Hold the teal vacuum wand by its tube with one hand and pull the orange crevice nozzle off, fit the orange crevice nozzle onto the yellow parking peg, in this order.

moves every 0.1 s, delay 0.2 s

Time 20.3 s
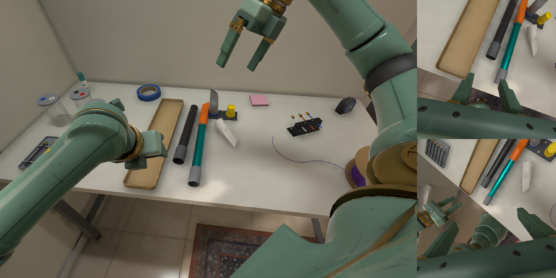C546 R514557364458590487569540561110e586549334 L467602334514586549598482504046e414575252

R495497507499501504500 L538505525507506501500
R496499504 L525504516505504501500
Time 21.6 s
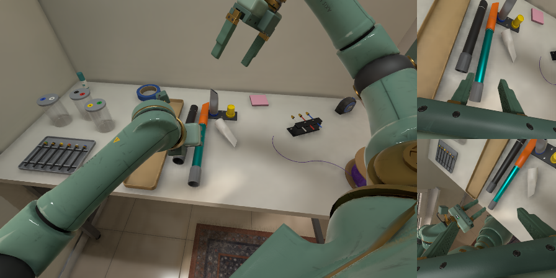C546 R512555368453587486566545559110e583550336 L485604346519581556598483492046e431574260

L500502500
R500507500e505495499 L500507500e502509500
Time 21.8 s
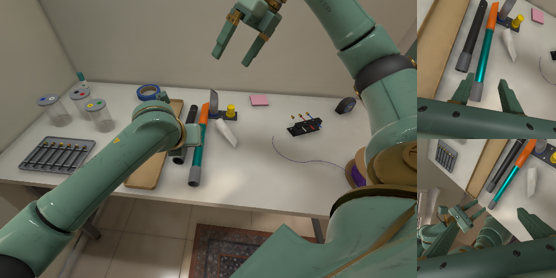C546 R512556368453587486566545559110e583550336 L485604346518581556598483492046e431575260

R499516500e510496499 L500515500500500499500e503523500
R500524500e511503499 L500524500e504532501
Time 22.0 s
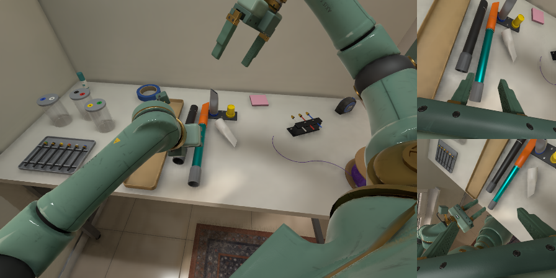C546 R512555368453587486566545559110e583550336 L485604346518581556598483492046e431575260

R500528501e509510499 L500528501e505535501
R500527500e506513500 L500527500e505533501
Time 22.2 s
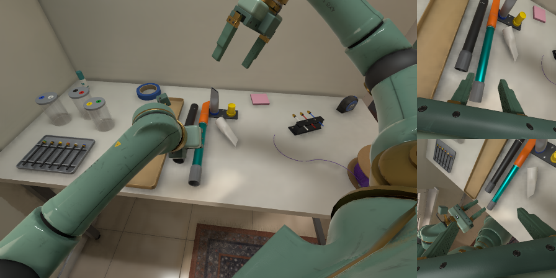C546 R512556367454587486567545559110e586546335 L486605345519581556598482492046e433576258

R500523499e504514501 L500523500e503530502
R500521498e503515501 L500520499500500500500e503529503
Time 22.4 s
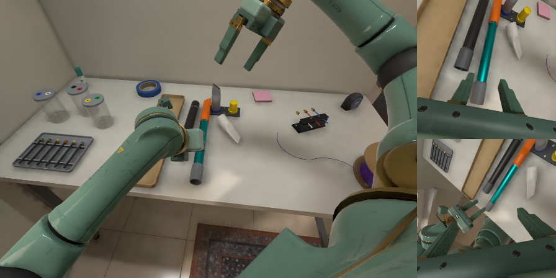C546 R514558365454587486567545559110e589543332 L487606343519581556598482492046e435579256

R501520499e502516502 L500520499e505530503
R501516499e501516502 L500516500e506530503
